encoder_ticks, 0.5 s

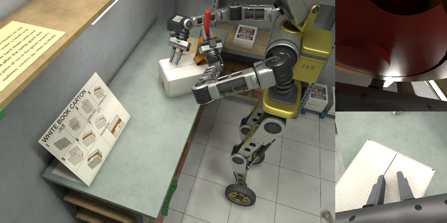R joints 70 21 -76 68 96 -59 -44, 555 4 160, 9 61 -79, 99 -15 0, 25. L joints 63 21 -103 104 -88 -66 -43, 422 -86 348, 50 -58 65, 76 65 -1, 22. Torso joints 477. Base. Camera 130 1109 1082, 26 -61 -75, -92 -39 0
2846,2289,1179,2823,3137,1373,1549,25,2761,2286,876,3231,1046,1293,1556,22,477,0,0,2048

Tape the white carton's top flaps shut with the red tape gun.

2813,2294,1235,2697,3239,1295,1281,0,2781,2367,915,3169,1096,1295,1798,0,477,0,0,2048
